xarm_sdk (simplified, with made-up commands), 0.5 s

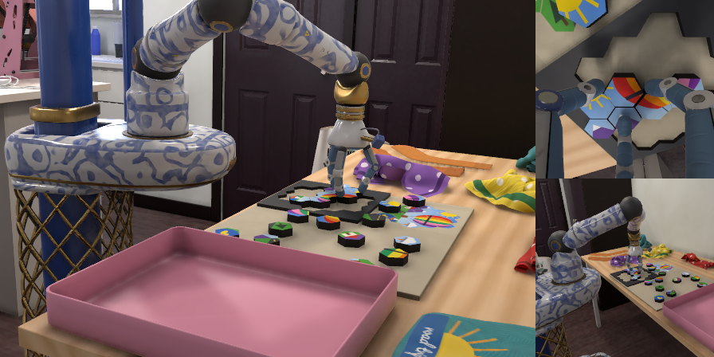R 497 -20 42, 1 1 -100, -97 -25 -1, 51, tips 0 -34 147, 29 17 147, -29 17 147. Base. Camera 565 -1330 382, -18 95 -24, 98 19 3
arm.set_servo_cartesian([497.2, -19.6, 42.1, -179.2, 0.4, -75.5])
arm.set_gripper_position(306)
arm.move_thumb(0.0, -33.7, 147.0)
arm.move_index(28.9, 17.1, 146.6)
arm.move_middle(-28.9, 16.7, 146.8)
base.move(0.0, 0.0, 0.0)

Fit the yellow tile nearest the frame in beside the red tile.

arm.set_servo_cartesian([518.7, -29.5, 59.4, -179.5, 0.3, -95.6])
arm.set_gripper_position(311)
arm.move_index(29.0, 17.5, 146.7)
arm.move_middle(-29.1, 17.3, 146.4)
base.move(-0.1, 0.2, 0.0)
